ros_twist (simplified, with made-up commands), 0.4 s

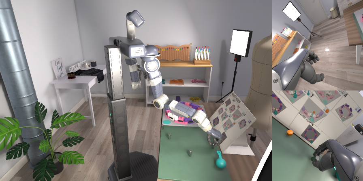R 386 -520 47, 0 0 -100, 89 -45 0, 13, tips 15 29 124, 24 55 126, 6 60 125, -10 40 66, -22 39 60. L 303 470 212, 0 0 -100, -100 -8 0, 49, tips 15 -15 124, 21 -79 125, 4 -79 125, -12 -79 122, -28 -81 109. Base. Camera -400 -1278 849, 31 87 -38, 94 -35 -4

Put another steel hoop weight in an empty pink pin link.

right_twist: {linear: {x: 0.000, y: 0.001, z: 0.006}, angular: {x: 0.00, y: 0.00, z: 0.00}}
right_gripper: {position: 0.000}
right_thumb: {thumb_x: 0.000, thumb_y: 0.024, thumb_z: -0.003}
right_index: {index_x: -0.004, index_y: -0.002, index_z: -0.003}
right_middle: {middle_x: 0.002, middle_y: -0.010, middle_z: -0.004}
right_ring: {ring_x: 0.000, ring_y: -0.001, ring_z: -0.006}
right_little: {little_x: 0.002, little_y: 0.001, little_z: -0.009}
left_twist: {linear: {x: 0.000, y: 0.000, z: 0.000}, angular: {x: 0.00, y: 0.00, z: 0.00}}
left_gripper: {position: 0.049}
left_thumb: {thumb_x: 0.000, thumb_y: 0.000, thumb_z: 0.000}
left_index: {index_x: 0.000, index_y: 0.000, index_z: 0.000}
left_middle: {middle_x: 0.000, middle_y: 0.000, middle_z: 0.000}
left_ring: {ring_x: 0.000, ring_y: 0.000, ring_z: 0.000}
left_little: {little_x: 0.000, little_y: 0.000, little_z: 0.000}
cmd_vel: {linear: {x: 0.000, y: 0.000}, angular: {z: 0.000}}
